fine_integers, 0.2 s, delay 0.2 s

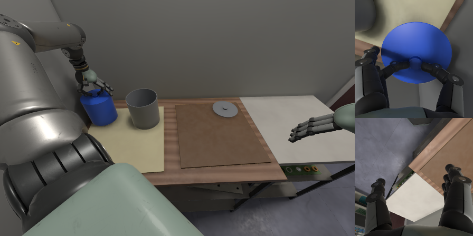R 544 -126 303, 0 0 -100, 0 100 0, 126, tips 0 -75 145, 23 74 147, 0 74 147, -23 74 147. L 300 801 186, 0 0 -100, -88 48 0, 22, tips 0 23 131, 23 -78 145, 0 -16 133, -23 -86 142. Base. Head 40 45. Camera 117 57 630, 54 45 -71, 64 -77 0
54437,-12590,30270,-15,-31402,35,12610,0,-7534,14508,2303,7367,14672,0,7367,14672,-2303,7367,14672,30036,80052,18560,-16016,27004,47,2194,0,2345,13050,2303,-7783,14473,0,-1620,13287,-2303,-8555,14211,0,0,0,6995,7868

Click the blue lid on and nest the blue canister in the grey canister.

54376,-12693,30267,-15,-31393,4,12610,0,-7528,14510,2303,7360,14675,0,7360,14675,-2303,7360,14675,29999,79938,17935,-16012,26995,59,753,0,610,11910,2303,-7786,14514,0,1081,11186,-2303,-8568,14205,-2,4,-2,6965,7873
